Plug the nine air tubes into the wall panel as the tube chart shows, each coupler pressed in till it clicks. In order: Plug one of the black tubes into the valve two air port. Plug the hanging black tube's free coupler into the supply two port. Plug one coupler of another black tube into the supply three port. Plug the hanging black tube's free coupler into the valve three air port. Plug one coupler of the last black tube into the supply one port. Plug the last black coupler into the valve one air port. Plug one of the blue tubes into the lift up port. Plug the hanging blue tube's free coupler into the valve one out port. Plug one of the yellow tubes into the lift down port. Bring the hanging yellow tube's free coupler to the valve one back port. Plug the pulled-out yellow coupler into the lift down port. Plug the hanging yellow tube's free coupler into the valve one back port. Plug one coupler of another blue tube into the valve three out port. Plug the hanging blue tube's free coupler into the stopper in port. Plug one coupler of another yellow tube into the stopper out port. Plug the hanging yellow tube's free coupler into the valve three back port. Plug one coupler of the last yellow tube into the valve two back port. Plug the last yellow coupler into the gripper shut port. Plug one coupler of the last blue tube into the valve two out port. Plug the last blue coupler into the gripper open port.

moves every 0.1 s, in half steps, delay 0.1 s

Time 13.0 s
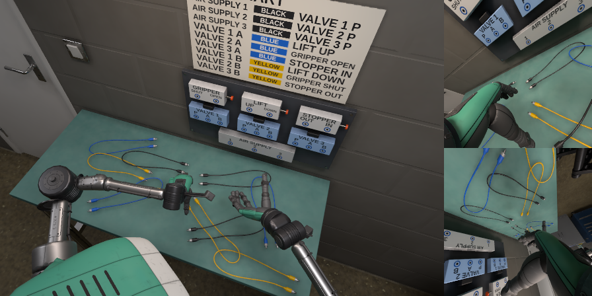C553 R520709369487497599441581495096t515488623i521606624m504606625r487607622l472604602e571700247 L466745378500600500497500400096t515512623i521394624m504394625r487393622l472396602e380696363

hold
hold
hold
hold
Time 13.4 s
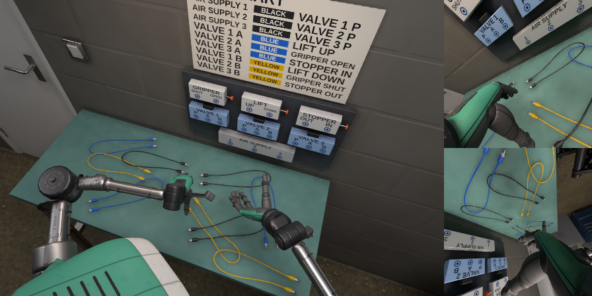C553 R520708368487497599441581495096t515488623i521606624m504606625r487607622l472604602e571700247 L466744378499600500497500400096t515512623i521394624m504394625r487393622l472396602e380696363

Li499500500m500507500r500502500
Li497500500m500533494r500520501l501508504
Li495500500m501555473r501551487l503537506
Li495500500m502550457r502562457l507561486
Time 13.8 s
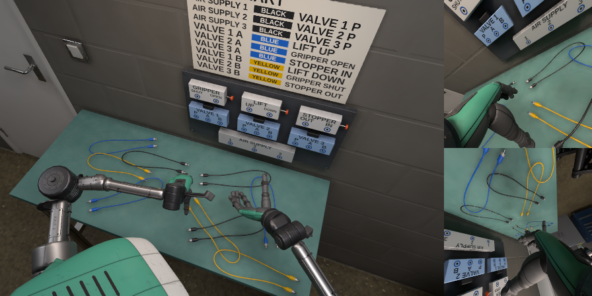C553 R520708369487497599441581495096t515488623i521606624m504606625r487607622l472604602e571700247 L466744378500600500497500400096t515512623i520394624m504406625r487399622l472397603e380696363

Lm502527461r502541448l506553460
Lr502514463l504526456
Lm500502493r501501487l500503475
Lm500500495l500500492
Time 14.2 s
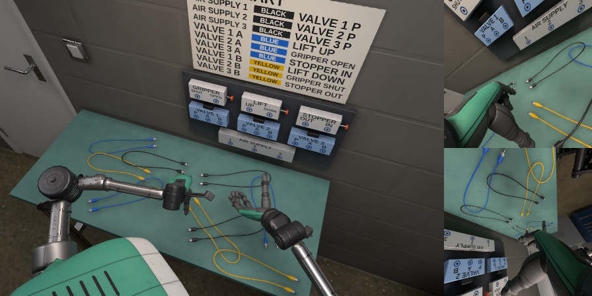C553 R520708369487497599441581495096t515488623i521606624m504606625r487607622l472604602e571700247 L466744378500600500497500400072t515512623i515395624m506456579r490460572l479462571e380696363

Lr500499496l501500495
Ll500500496
Lr500500498l500499497
Ri501500500r500495501
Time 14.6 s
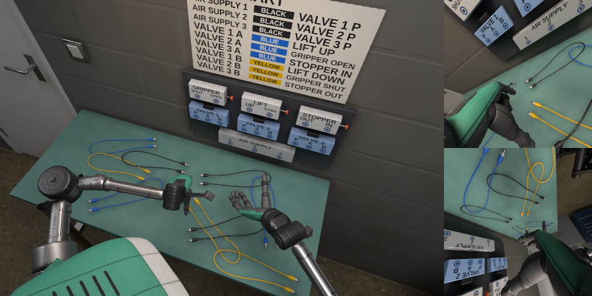C553 R520708369487497599441581495096t515488623i521606624m504606625r487607622l472604602e571700247 L466744378500600500497500400072t515512623i515395624m506456575r490460567l479462561e380696363

Rm501500500r500472499l501485506
Ri502500500m502500500r501440477l505454502
Rr502442452l507437477
Rr505468448l506454454
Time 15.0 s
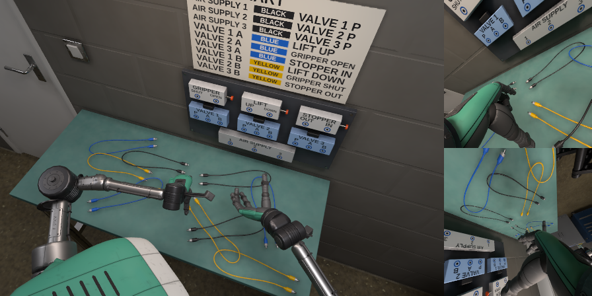C553 R520708369487497599441581495096t515488623i522606624m505606625r485572618l473584609e571700247 L466744378500600500497500400072t515512623i515395624m506456575r490460567l479461560e380696363

Rr502493472l504483460
Rl501499482
Rr500500498l500502495
Rr500500496l500501496
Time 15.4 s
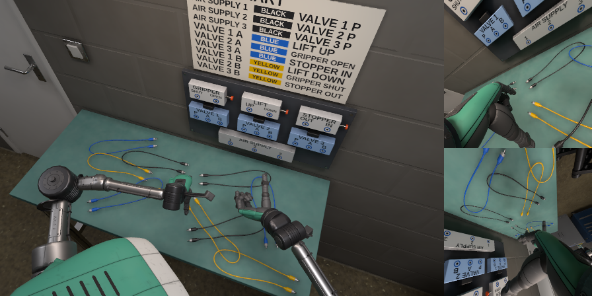C553 R520708369487497599441581495096t515488623i523606624m506606625r490540570l479538564e571700247 L466744378500600500497500400072t515512623i515395624m506456575r490460567l479461560e380696363

hold
R493500510t500504501i500493501m500496500 L503504509t500496501i500510502
R483500534t500510501i500487501m500490500 L509516534t500490501i500516501
R472500558t500511501i501486501m500488500 L514528562t500489501i500516496
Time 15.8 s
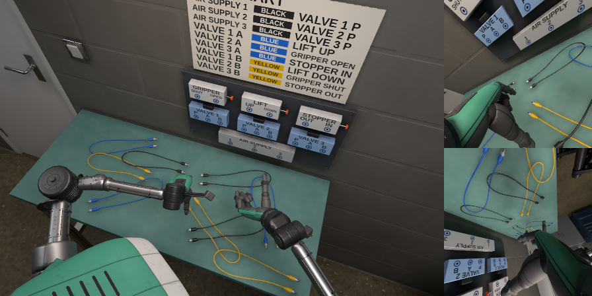C553 R520708369487497599441581495096t515489623i523603625m506605625r490540566l478539560e571699248 L466745379500600500497500400069t515511623i515397624m506456575r490460567l479461560e380697363

R465500572t500512500i501488500m500488500 L517538583t500489500i500512490
R468500563500498500500t500512500i500489500m500488500 L522544591t500490495i501511483e520518506
R481500533t500513500i500489500m500488500 L521552588501502498500t500488487i501510487e527520506
R496498507t500513500i500489500m500488500 L519550577t500488483i501510493
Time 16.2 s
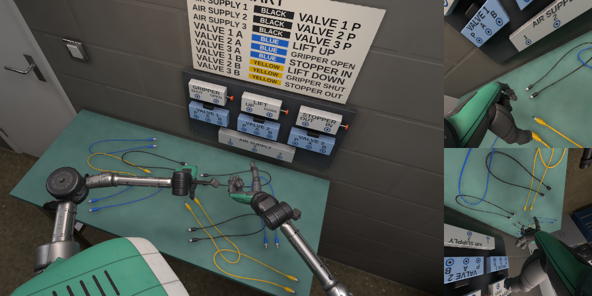C553 R513709383487497599441581494069t515504624i524586626m506590625r490540566l478539560e569693262 L470752394499600499497499400044t515496624i515419615m506456575r490460567l479461560e384701364

Rt500511500i500488500m500488500 L513542556t500490487i501510499
Rt500510500i500493500m500488500 L509530537t501489494i501505500
Rt500509500i500494500m501495500 L506518520t502489498i501505500
Rt500502500m501495500 L501508510503500499500t501495499i500501499r500500499
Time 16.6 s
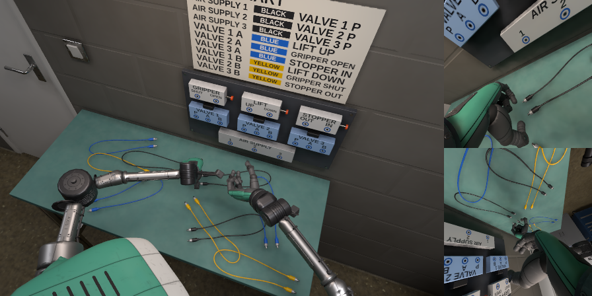C553 R513708384486497599441581494040t515518624i524572626m506574625r490540566l478539560e569693264 L474761407500600499496499400023t516482607i517431608m506456575r490460567l479461560e389705365

Rt500503500m500497500 L501502503t500498499i501506498m500500498r500500498l500500499
Rt500502499i500497499 Lt500502500i500502500m500500499r500500499l501500500
Rt500501500i500499500 Lt500498500m500500501
Rt500501500i500499500m500499500 Lt500499500i500501500m500500501r500500501
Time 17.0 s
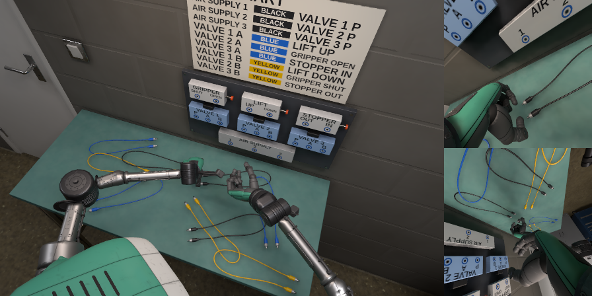C553 R513708384486497599441581494031t515523624i524569625m506569625r490540566l478539560e569693264 L474763409500600500496500400015t517476606i518435607m506456573r490460565l479461559e389706365

Rt500506499i499497500m500496499r500501498l501500498 Lt500493498i501507497m500500498r500499499l500500498
Rt499500500i500501500m500499500r500501500l501500500 Lt501498500i500499500m500500501r500500501l499500500
Rt500500501m500501500r500500501 Lm500500501l500500501
Rt500498501 Lt500501501i499496502r500500501l500500501
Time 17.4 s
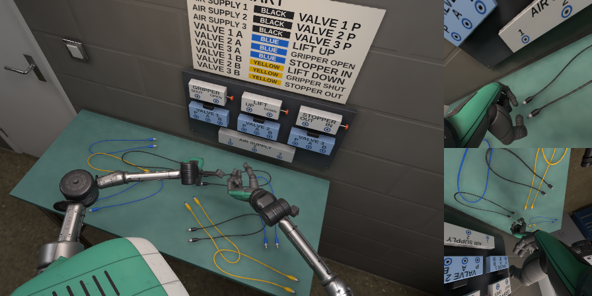C553 R513708384486497599441581494025t515527624i523566625m506567625r490540565l479539559e569693264 L474763409500600500496500400009t517472605i518438606m506457573r490460565l479461558e389706365

hold
hold
L504518498
L507536493
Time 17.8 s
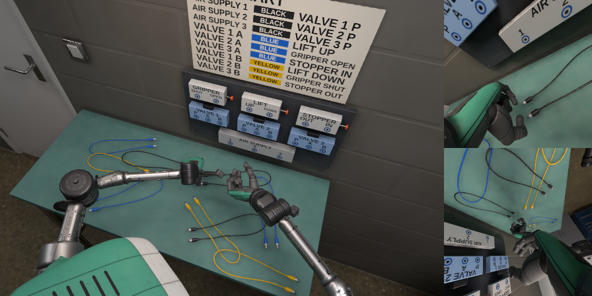C553 R513708384486497599441581494029t515525625i524569625m506569625r490540566l479539560e569693264 L474763409500600500496500400012t517472606i517434608m506456574r490460566l479461560e389706365

L509546489500502500500
L508544491
L504534493e507510500
L502526494e504504501
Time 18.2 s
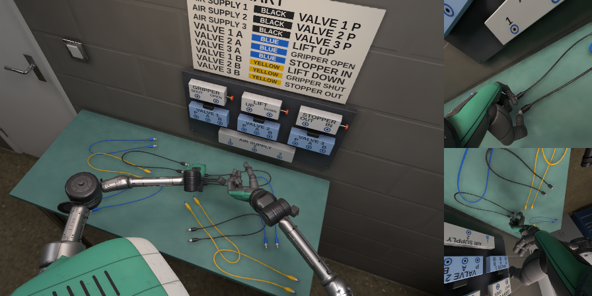C553 R513709384486497599441581494029t515525625i524569625m506569625r490540566l479539560e569693264 L476772407500600500495500400012t517472606i517434608m506456574r490460566l479461560e391710365

L500514493
L499510490
L499510494
L498512499
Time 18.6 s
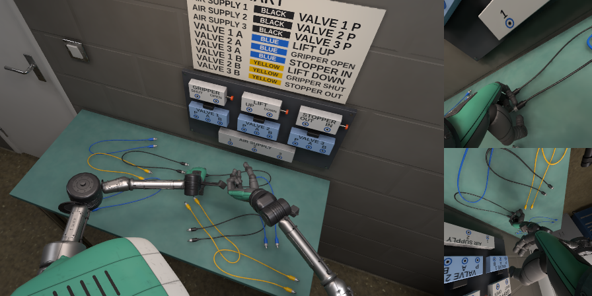C553 R513708384486497599441581494029t515525625i524569625m506569625r490540566l479539560e569693264 L476776405500600500495500400012t517472606i517434608m506456574r490460566l479461560e391711365

L500508500
hold
hold
Lt500495500i500504500
hold
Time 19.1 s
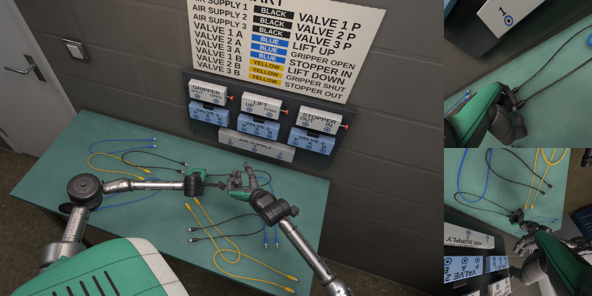C553 R512708384486497599441581494029t515525625i524569625m506569625r490540566l479539560e569693264 L476777405500600500495500400012t517472606i517434607m506456574r490460566l479461560e391712365

Li500504500
Li500504501
Li500504501
L500502500t500498501i500504501
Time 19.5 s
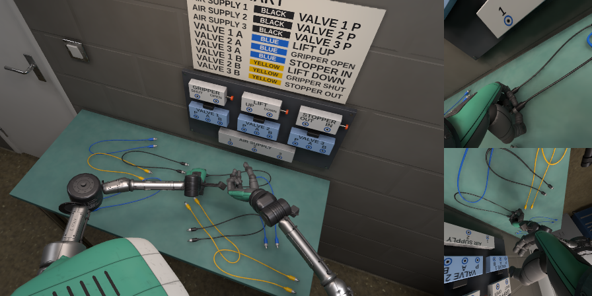C553 R513708384486497599441581494029t515525625i524569625m506569625r490540566l479539560e569693264 L476777405500600500495500400005t517468606i518438607m506456574r490460566l479461560e391712365

Lt500497500i500505500
Lt500499500i500502500
Lt501498498i501502498m500500499r500500499
Lt501495497i501505497m500500497r500500497l500500497
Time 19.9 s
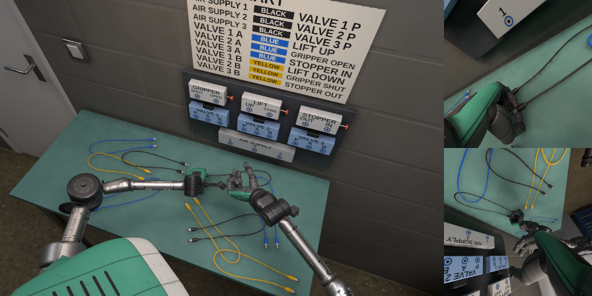C553 R513708384486497599441581494029t515525625i524569625m506569625r490540566l479539560e569693264 L476777406500600500495500400002t517466607i518442608m506456574r490460566l479461560e391712365

Lt501492496i501508496l501500497
Lm500500497r500500497
L500498500t501492496i501508497m500500497r500500497l501499497
L500494500t501491496m500500497
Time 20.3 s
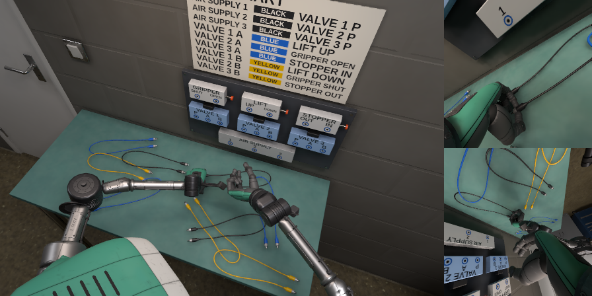C553 R513708384486497599441581494029t515525625i524569625m506569625r490540566l479539560e569693264 L476777406500600500495500400001t517466606i519443606m506456571r490460563l479461557e391712365

L500484500m500500497r500500497l500500498
L500470500m500500497r500500497l500500498
L499452502
L499432504m500500497r499499497l500499498
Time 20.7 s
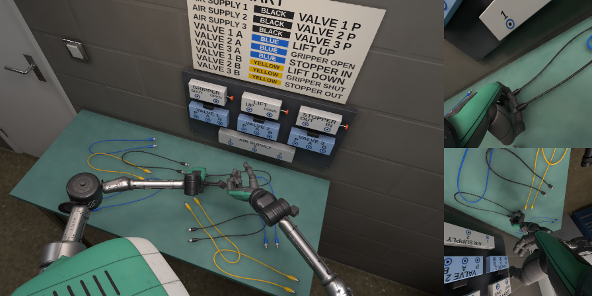C553 R513708384486497599441581494029t515525625i524569625m506569625r490540566l479539560e569693264 L476774406500600500495500400001t517465606i518443607m506456567r491460560l479460554e391711365

L497430505497508501500e491466499
L494442501494520501500
L489456498492532502500m500499498r500499499l500499499
L488460497491536503500
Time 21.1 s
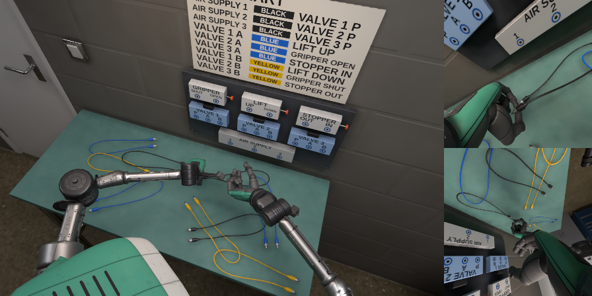C553 R513708384486497599441581494029t515525625i524569625m506569625r490540566l479539560e569692264 L475760406500600499488498401001t517465606i518443607m506456565r490459557l479459552e388705365

L488456497491538503500
L489456495491538503500i502508496r500498499
L489456495491538503500
L489456495491538503500
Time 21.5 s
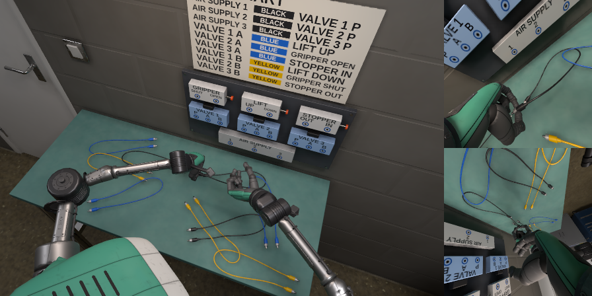C553 R513708384486497599441581494029t515525625i524569625m506569625r490540566l479539560e569692264 L473752405495600492462491408001t517465606i519443607m506455563r490458556l478458551e382702364

R484502499 L488456497491538503500
R453504498 L488456497491538503500e491484496
R423508497e484464535 L489458495491536503500
R403510499e477456550 L487458494489536502500
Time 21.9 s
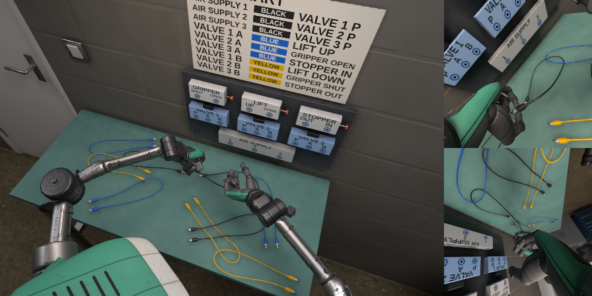C553 R508709384486497599441581494029t515525625i524569625m506569625r490540566l479539560e569691266 L470742404490599488438484423001t517465606i520443607m506455563r490457556l478458551e379699363

R394510498498502499500e472460561 L487456494489538502500
R392510497 L489456495491538503500
R392510497500500500500 L489458495491538503500
R392512497 L489458495491538503500
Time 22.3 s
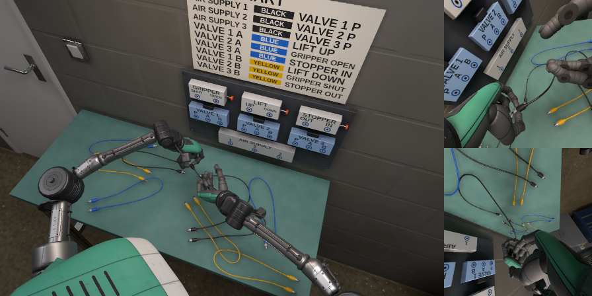C553 R486711384487498599442581494029t515525625i524569625m506569625r490540566l479539560e563683278 L467733403484597484420478445001t517465606i520443607m506455563r490457556l478458551e380697363

R402512496 L489456495491538503500
R423508497 L490456493491538503500
R452504497 L492462495491534503500
R479500499 L494472494493524503500
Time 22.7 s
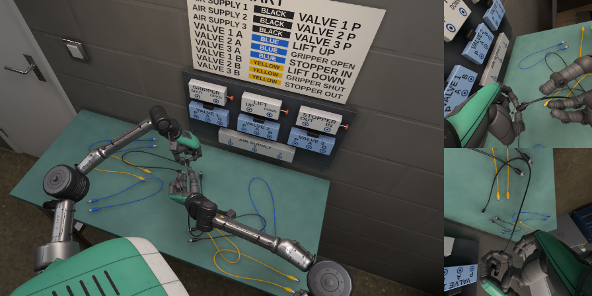C553 R466713384486498599441581494029t515525625i524569625m506569625r490540566l479539560e554681293 L465724402477596483408473471001t517465606i520443607m506455563r490457556l478458551e385695363

R497500498 L496482495496516502500
L498488499
L497494501499504502500
Lt502492497
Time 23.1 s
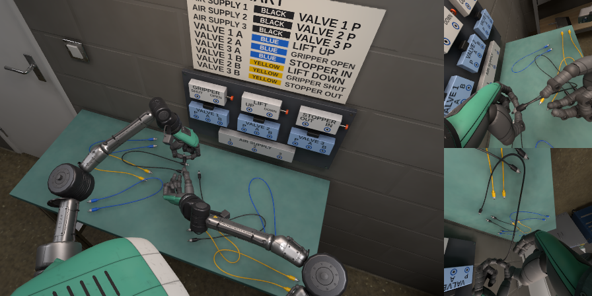C553 R463714383486497599441581494029t515525625i524569625m506569625r490540566l479539560e553681296 L464719401473595484406471484001t517465606i520443607m506455563r490457556l478458551e388694363

L501500498500500500500
L501500498
hold
hold
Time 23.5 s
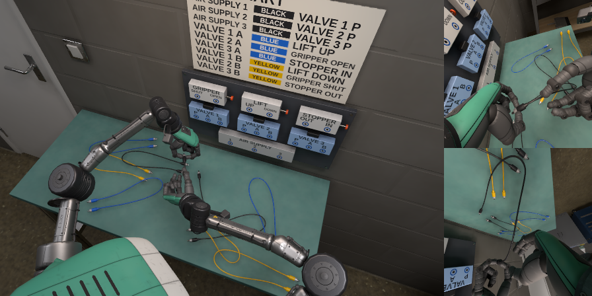C553 R463714383486497599441581494029t515525625i524569625m506569625r490540566l479539560e553681295 L464719401473595484406471485001t518465606i520443607m506455563r490457556l478458551e388694363

hold
hold
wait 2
R501498503
R498494518494500498500
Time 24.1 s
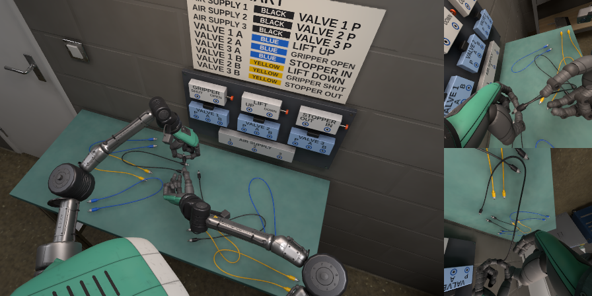C553 R463714383486497599441581494029t515525625i524569625m506569625r490540566l479539560e553681295 L463719401473595484406471485001t518465606i520443607m506455563r490457556l478458551e388694363

R495488533486500496500
R494484539483498496500
R494484539483498496500e472472513
R499494538489498498500e476484515
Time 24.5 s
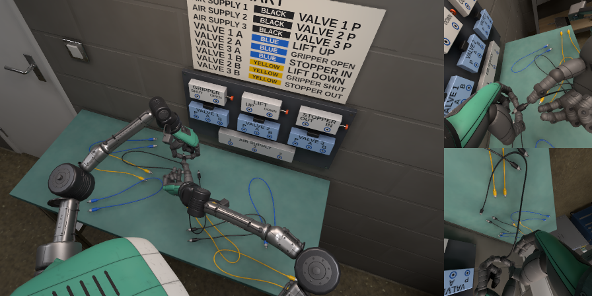C553 R462712390486507599443581486029t515525625i524569625m506569625r490540566l479539560e549677298 L463719401473595484406471485001t518465606i520443607m506455563r490457556l478458551e388694363

R504506534
R511512524
R515514514
R514510507
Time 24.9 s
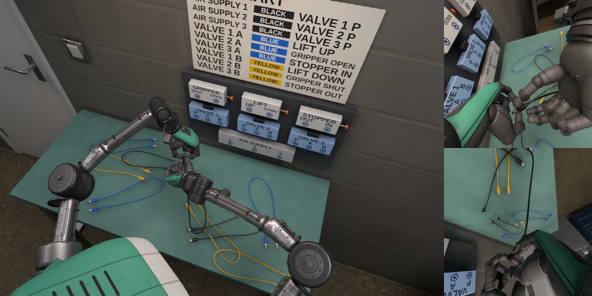C553 R463713396485510598444581483029t515525625i524569625m506569625r490540566l479539560e545676301 L463719401473595484406471485001t518465606i520443607m506455563r490457556l478458551e388694363

R509506504
R504502501
hold
hold
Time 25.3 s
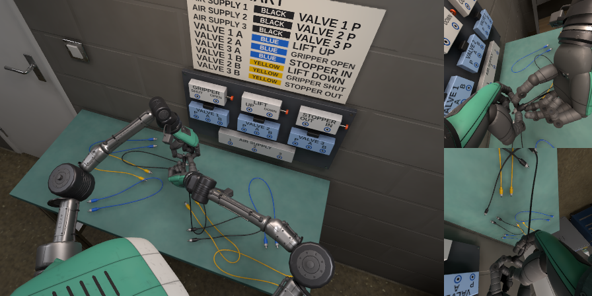C553 R465715397485510598444581483029t515525625i524569625m506569625r490540566l479539560e546677300 L463719401473595484406471485001t518465606i520443607m506455563r490457556l478458551e388694363

hold
hold
hold
R501498498
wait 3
Lt503492496
Rt500506500i500495500m500495500
hold
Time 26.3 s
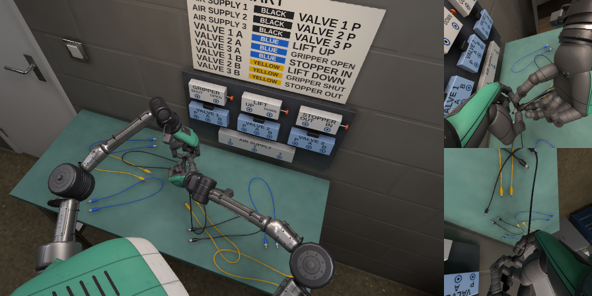C553 R465714397485510598444581483029t515525625i524569625m506569625r490540566l479539560e546677300 L463719401473595484406471485001t518465606i520443607m506455563r490457556l478458551e388694363

Rt500506500i500495500m500495500
Rt500505500i500494500m500495500
Rt500505500i500495500m500495500
Rt500505500i500494500m500495500
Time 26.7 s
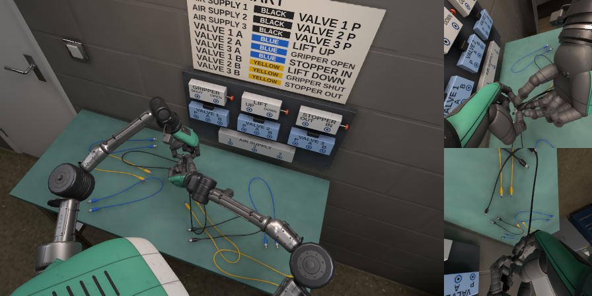C553 R465714397485510598444581483016t515532625i524563626m506563625r490540566l479539560e546677300 L463719401473595484406471485001t520465606i520443607m506455563r490457556l478458551e388694363

Rt500505500i500494500m500494500
Rt500505500i500500499m500494500
Rt500501500m500492499
Rt500500499i499501499m500491498
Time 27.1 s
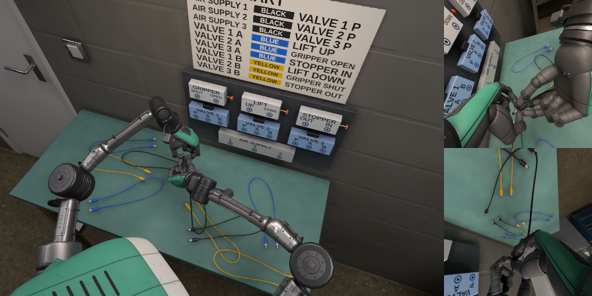C553 R465715397485510598444581483008t515536625i524558626m506560627r490540566l479539560e546677300 L464719401473595484406471485001t519465606i520443607m506455563r490457556l478458551e389694363

Rm500490498
Rt500504499m499494497
Rt501511497i499497499m499492495r500500499l500500499
Rt501517495i499494498m499489494r500500497l500500497
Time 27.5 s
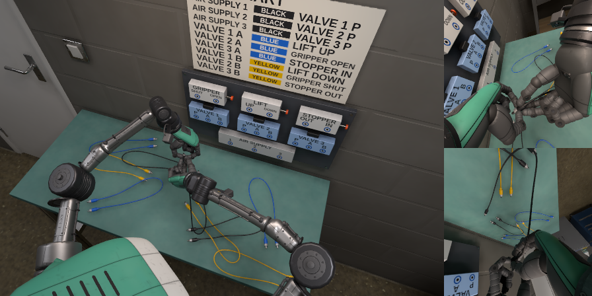C553 R465715397485511598444581483008t515536625i524560625m507558628r490540566l479539560e546677300 L464719401473595484406470485001t519465605i520443607m506455563r490457556l478458551e389694363

Rt502519493i499492497m499487493
Rr500500497l501500497
Rm498487494r500500497l501500498 Lt501493498i501509495
Rl500500498 Lt500497499i500504498
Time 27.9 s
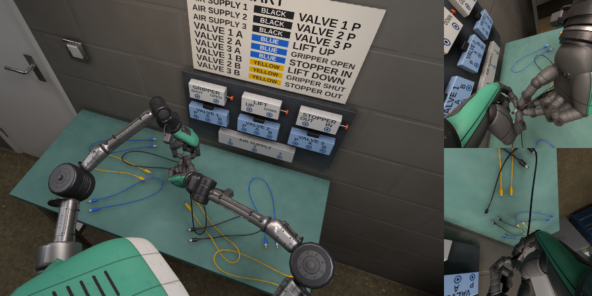C553 R465715397485510598444581483005t515539624i524559625m508558627r491540563l479539557e546677300 L464719401473595484406470485001t519465605i520443608m506455563r490457556l478458551e389694363

Rr500500497l500500498 Lt501500500i499500500
Rl500500498 Lt500501500i500499500
Rr499500497l500501498 Lt500502501i500499500
Rl500501498 Lt501503501i501498499
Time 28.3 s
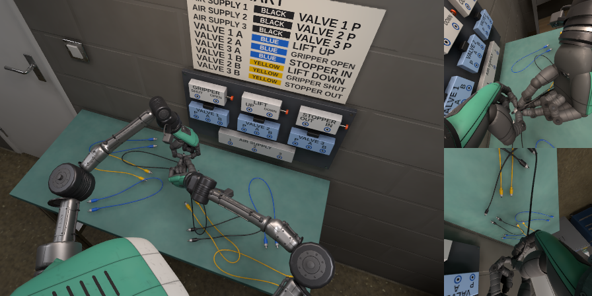C553 R465715397485510598444581483004t515540624i524560625m507558627r491540560l479540554e546677300 L464719401473595484406470485002t519465605i519441608m506455563r490457556l478458551e389694363

Rr500501498l500501498 Lt500504500i500497499
Lt500507501i499492500m500501505r500501502l501502502
Rr500501499l500501499 Lt499509502i499494500m500500506r500502506l500502506
Rt501513495i498493498m499489494r499501499 Lt498509503i498497500m500500506r500502504l500501504
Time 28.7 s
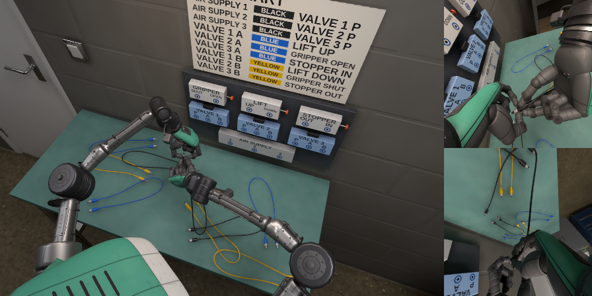C553 R465715397485510598444581483004t515540624i524560625m506558627r490540557l479541552e546677300 L464719401473595484406470485005t519467604i519439607m506455563r490457556l478458551e389694363

R500498500t501515495m499488494 Lt498507503m500500506r500503504l500501503
Rt502516494i498492497r500502499 Lm500501505r500502503l500500502
Rt501511496i499494498m500492496 L501498503t500498500r500501503
R511494483503500502500m500493497 L502488516t501496499m500500502r500500502l501500502
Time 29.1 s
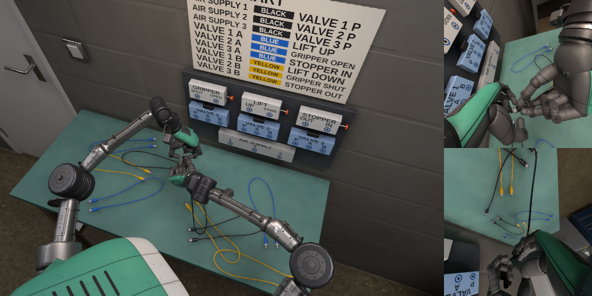C553 R465714397485510598444581483002t516541624i524561625m506555626r490542556l478542551e546677300 L463719401473595484406470485017t517477607i517434607m506456572r490461562l478461556e388694363

R528484461509502504500 L503474533t501496499r500500502
R543476442515502503500 L480470542l500500502
R550474435518502502500 L441476543r500499501l500500501e489484495
R534480451515502503500t500512496 L443506539502500497500r500499501l500500501
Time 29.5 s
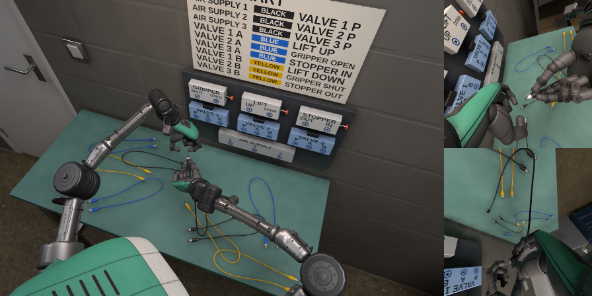C553 R471711390486504599442581489003t517540624i524561625m506554626r490543556l478542551e553678293 L462715407473595483406470485013t518473606i517434607m506456574r490461565l479461559e393692363

R513488477t500513495i498492498m500492496 L483544534507502490500
Rt500515494 L518576531509502487500
Rt500511496i499493498m499494497 L532584531510502485500
L536584528511504483500
